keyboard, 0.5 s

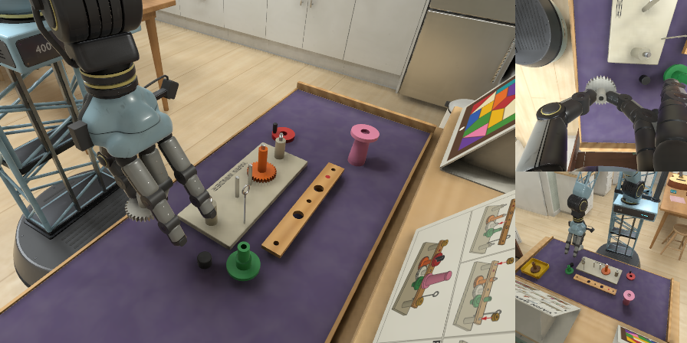R -165 368 368, 1 100 -1, 83 -1 -56, 13, tips 0 -19 175, 30 108 171, 0 17 177, -30 105 172. Camera 1277, 3 65 76, 100 -4 0

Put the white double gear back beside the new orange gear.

> d78 r40 w54 x13 ring 0 1 -1
